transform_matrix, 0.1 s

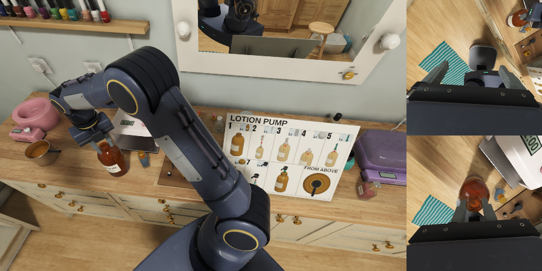R 546 -59 174, 0 0 -100, 0 -100 0, 33. L 410 176 457, 0 0 -100, 0 -100 0, 110. Base. Head -42 53. Camera 29 -49 749, 45 -41 -80, -67 -74 0
right matrix: 1.000 0.002 -0.003 0.546 0.002 -1.000 0.003 -0.059 -0.003 -0.003 -1.000 0.174; gripper: 0.033
left matrix: 1.000 0.000 -0.002 0.410 0.000 -1.000 0.000 0.176 -0.002 0.000 -1.000 0.457; gripper: 0.110
base: 0.000 0.000 0.000
head: -0.738 0.920

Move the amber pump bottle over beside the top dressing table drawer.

right matrix: 1.000 0.002 -0.002 0.546 0.002 -1.000 0.002 -0.059 -0.002 -0.002 -1.000 0.176; gripper: 0.020
left matrix: 1.000 0.000 -0.001 0.410 0.000 -1.000 0.000 0.176 -0.001 0.000 -1.000 0.457
